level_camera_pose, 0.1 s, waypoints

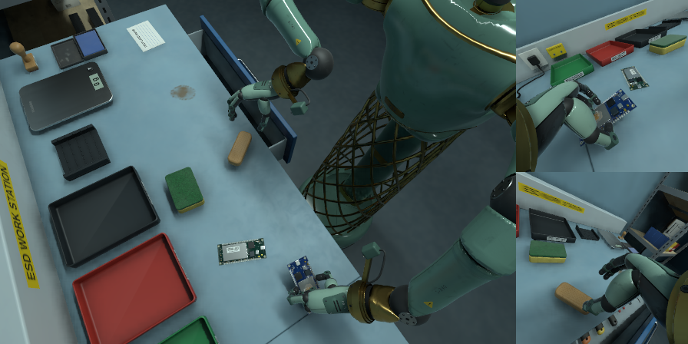R -12 528 380, -21 95 -24, -93 -11 36, 55, tips 12 6 105, 17 73 106, 4 73 105. L 113 613 46, -20 88 43, 90 -1 44, 25, tips 13 -13 91, 13 -65 92, 5 -37 56. Camera 645, 2 90 43, 100 -2 0
R497632345479595476407489536055t500500500i500500500m500500500 L528653262480588543590499544025t500500500i500500500m500500500

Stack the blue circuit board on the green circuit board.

R497632345480595476407489534055t500499500 L518653267471591531571499571010t501496499i501504499m500500499
